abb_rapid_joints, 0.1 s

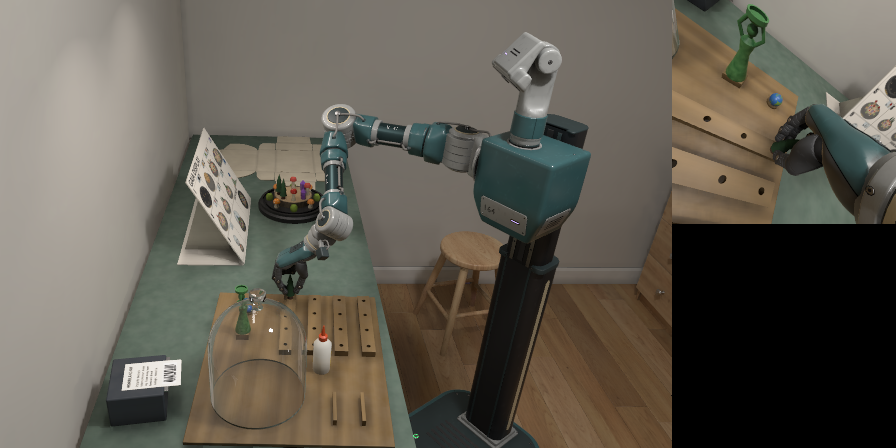R joints 93 64 -122 115 39 -72 111, 498 -308 58, -1 0 -100, 74 -68 -1, 13, tips 15 32 124, 23 59 125, 6 61 125, -10 40 64, -21 39 58. Torso joints 706. Base. Camera 1236 729 965, -57 -67 -49, -78 62 6
MoveAbsJ [92.5,63.8,-121.5,114.8,39.2,-72.5,111.5], vmax, fine, tool0;
g_MoveTo 12.5;
Set_thumb [15.4,32.4,124.0];
Set_index [23.4,59.2,125.1];
Set_middle [6.2,60.6,125.5];
Set_ring [-9.6,40.1,63.8];
Set_little [-21.2,39.0,57.7];
Set_torso [706.1];
Set_base [0.0,0.0,0.0];

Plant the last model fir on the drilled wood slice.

MoveAbsJ [95.5,65.7,-119.7,117.1,42.2,-75.0,108.3], vmax, fine, tool0;
g_MoveTo 0.0;
Set_thumb [15.3,37.4,123.4];
Set_index [23.7,56.7,124.4];
Set_middle [6.2,57.4,124.4];
Set_ring [-9.7,40.1,61.6];
Set_little [-20.2,39.0,54.7];
